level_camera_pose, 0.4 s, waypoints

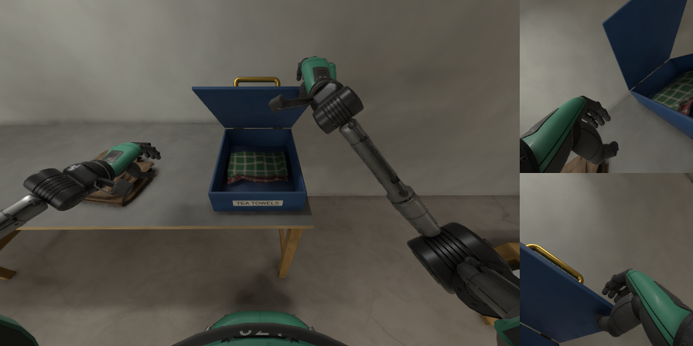R 114 172 506, -2 60 80, -1 -80 60, 37, tips 16 21 124, 21 72 125, 4 74 125, -12 70 122, -28 72 109. L -326 357 389, 8 85 52, -13 53 -84, 39, tips 15 -20 124, 21 -74 125, 4 -74 125, -13 -75 122, -27 -76 110. Base. Head 0 42. Camera 577, 0 71 70, 100 0 0
R529543377498560580499420560037t500500500i500500500m500500500r500500500l500500500 L419589347508585552487553416039t500500500i500500500m500500500r500500500l500500500 B500500500 E500500

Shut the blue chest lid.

R529554368499558581499419558038t500499500i500501501m500499500r500503500l500503500 E499500
